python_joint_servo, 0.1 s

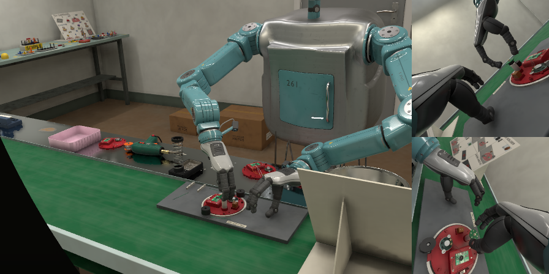R joints 77 16 -74 72 65 -53 0, 604 -2 73, 0 0 -100, 60 80 0, 35, tips 15 22 124, 24 71 125, 7 71 125. L joints 74 36 -106 102 -28 -60 111, 592 106 45, 60 -14 -79, -77 17 -62, 59, tips 16 -10 121, 24 -84 125, 7 -84 126. Torso joints 229. Base. Camera 1399 627 624, -71 -61 -36, -63 77 -6
right.servo_j([1.342, 0.286, -1.300, 1.262, 1.142, -0.931, -0.006])
right.gripper.move(0.035)
right.move_thumb(0.015, 0.022, 0.124)
right.move_index(0.024, 0.071, 0.125)
right.move_middle(0.007, 0.071, 0.125)
left.servo_j([1.283, 0.636, -1.858, 1.778, -0.497, -1.048, 1.944])
left.gripper.move(0.059)
left.move_thumb(0.016, -0.010, 0.121)
left.move_index(0.024, -0.084, 0.125)
left.move_middle(0.007, -0.084, 0.126)
torso.move(0.229)
base.move(0.000, 0.000, 0.000)

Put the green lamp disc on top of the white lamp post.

right.servo_j([1.343, 0.308, -1.297, 1.298, 1.134, -0.891, 0.009])
right.move_index(0.023, 0.071, 0.125)
left.servo_j([1.272, 0.630, -1.863, 1.761, -0.509, -1.044, 1.953])
left.gripper.move(0.073)
left.move_thumb(0.014, 0.003, 0.120)
left.move_index(0.024, -0.085, 0.125)
